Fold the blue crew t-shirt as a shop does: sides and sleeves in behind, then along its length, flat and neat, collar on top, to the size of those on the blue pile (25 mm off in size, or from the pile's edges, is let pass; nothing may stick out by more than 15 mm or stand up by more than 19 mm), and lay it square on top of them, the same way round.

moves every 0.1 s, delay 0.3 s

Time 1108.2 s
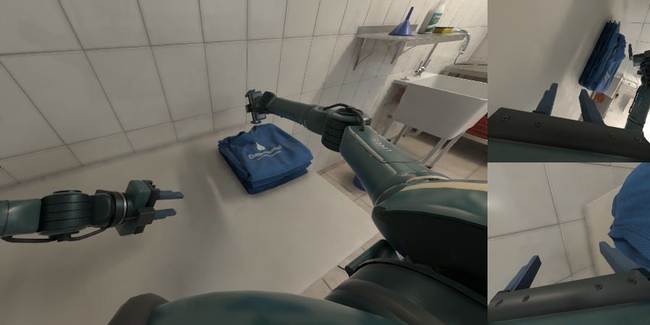C540 R508584450476547585523588457110e558549338 L453597324551564557543423548042e384519248 E472540

R503490484497496500500
R503492483496497501500e520491494
R503494482496497501500e519491494
R502497482497496500500
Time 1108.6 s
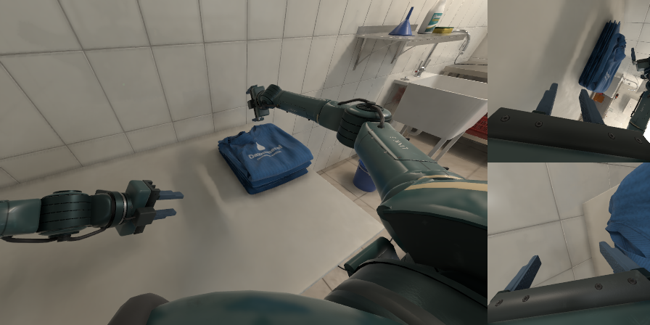C540 R509579444472551582524586455110e567546337 L453597324551564557543423547042e384519248 E472540

R502499482497496500500
R502499481496497501500
R503498481496497501500
R503499480497496501500
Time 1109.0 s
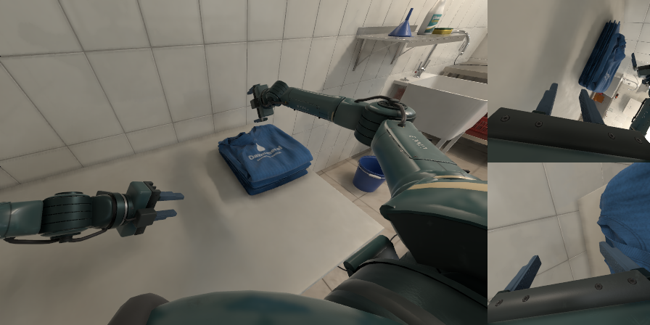C540 R510578436467554577526584452110e575544334 L453598324551564557543423547042e383521248 E472540

R502500480497496501500
R502501479497497501500
R501500479497497501500
R501500480497497501500
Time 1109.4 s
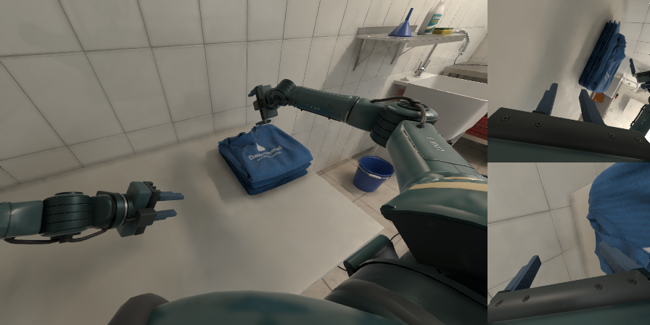C540 R511577427463558573527582449110e582544331 L453598324551564557543423548042e383520248 E472540

R502500481496497501500
R502501482496497501500
R501501482497497501500
R501502483498497501500
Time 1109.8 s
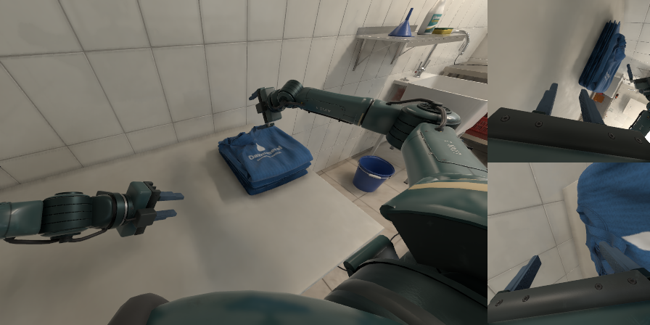C540 R512577418459560568528580447110e588543328 L453598324551564557543423547042e383520248 E472540

R501502484497497501500
R501504486497497501500
R501506487498498500500
R500508487498498501500
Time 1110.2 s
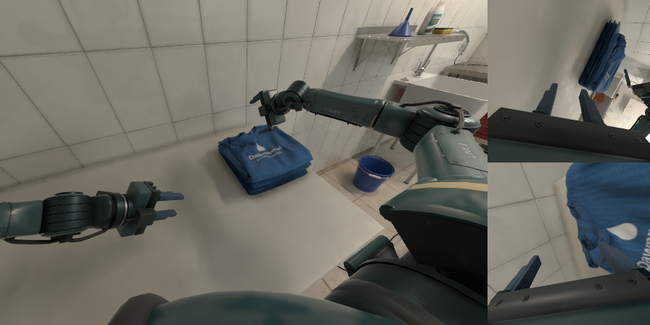C540 R512578410455562564529578445110e593543325 L453598324551564557543423547042e383520248 E472540

R501509488498498501500
R501508490498498500500
R500507491498498500500
R500507492498499501500
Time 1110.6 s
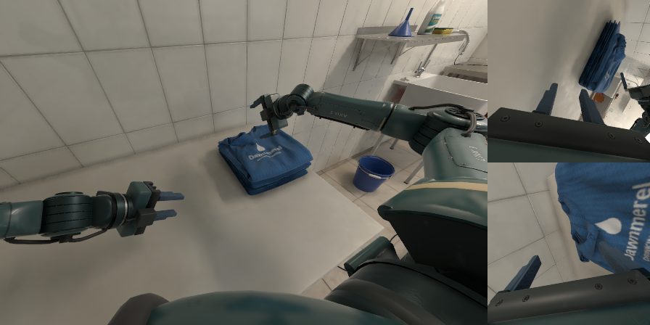C540 R513581404452564560530576443110e596544322 L453598324551564557543423547042e383520248 E472540

R500506494
R500503496499499500500
hold
hold
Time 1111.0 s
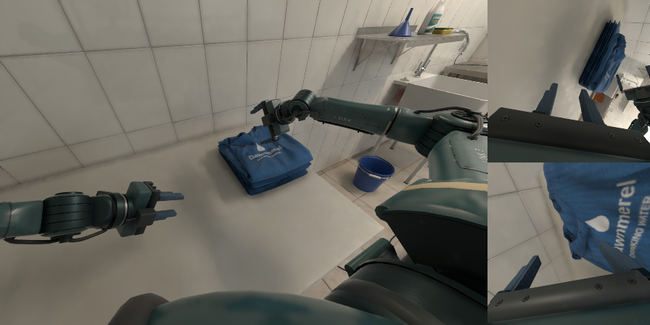C540 R513584401450565557531575441110e597544321 L453598324551564557543423548042e383520248 E472540

hold
R498502501500500501500
R495505501500499501500
R494506502500498501500
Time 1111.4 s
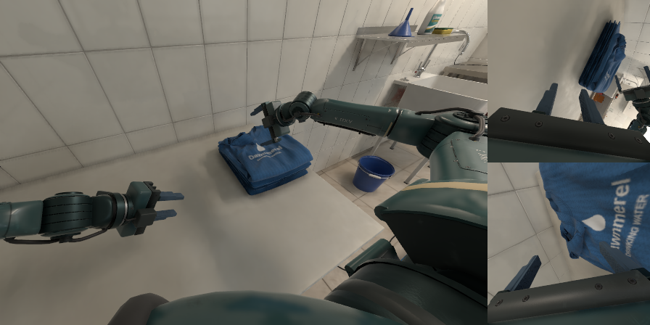C540 R513584400450566556532574441110e597544321 L453598324551564557543423548042e383520248 E472540

R494505502501498502500
R494506502501499502500
R493506503501499502500
R492506503500499502500
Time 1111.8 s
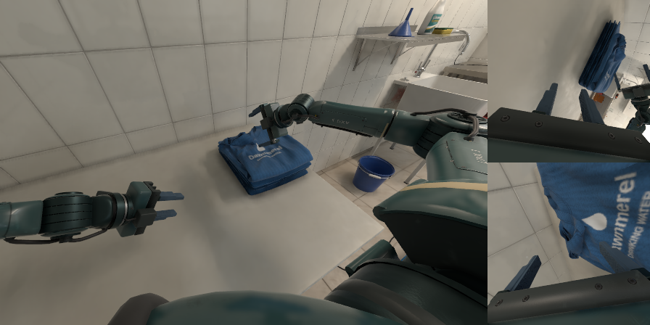C540 R511586401447564556531575442110e596545322 L453598324551564557543423548042e383520248 E472540

R492505503500499502500e493499506
R492505504501499501500
R492503505502498501500
R492504505501498502500
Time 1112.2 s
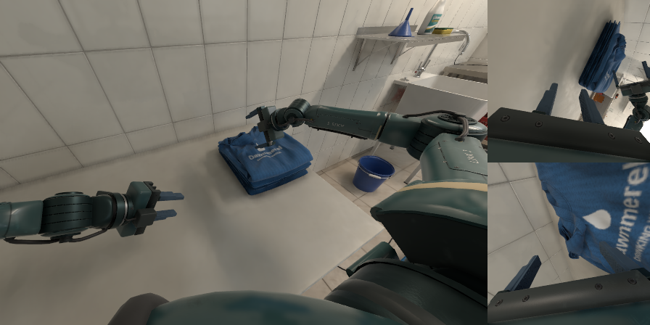C540 R507589402445563555530577443110e594546324 L453598324551564557543423547042e383520248 E472540

R492503506
R491502507501500501500
R490502508502499501500
R490502508
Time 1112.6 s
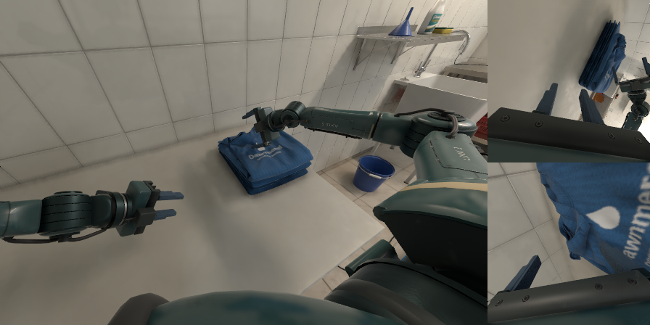C540 R504590404442560555529578445110e591546326 L453597324551564557543423548042e383520248 E472540

R491501507501500501500
R491500508
R490500508502500501500
R490500508502500501500
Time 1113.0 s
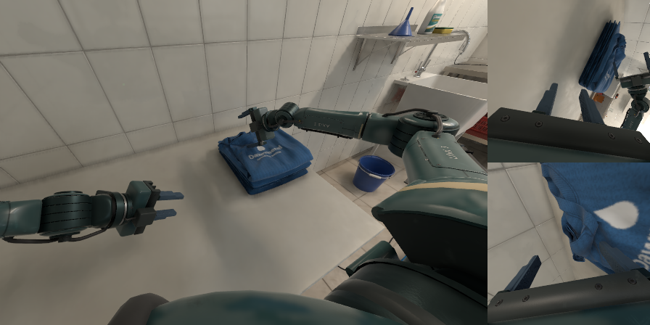C540 R499591408441558556529580447110e587547328 L453597324551564557543423548042e383520248 E472540

R490500508501500501500
R491499508501500501500
R491500507
R491500507501500500500
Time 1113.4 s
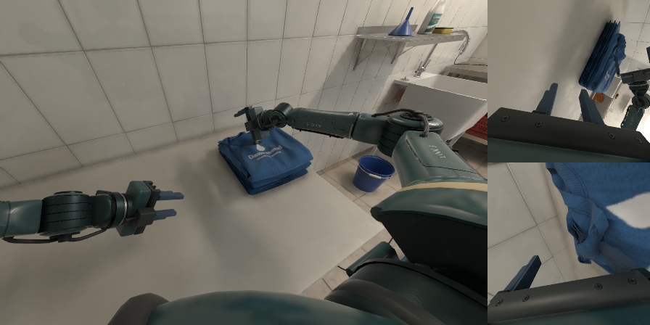C540 R495591411440556557528581448110e582549330 L453597324551564557543423548042e383520248 E472540

R490500508
R491500508501500501500
R491500507
R492501507501501500500
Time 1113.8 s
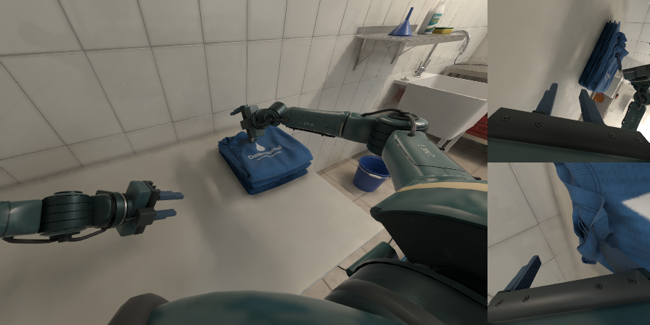C540 R491591415440556557528582450110e578549333 L453597324551564557543423548042e383520248 E472540

R491501506
R492501506
R493500506
R493500506
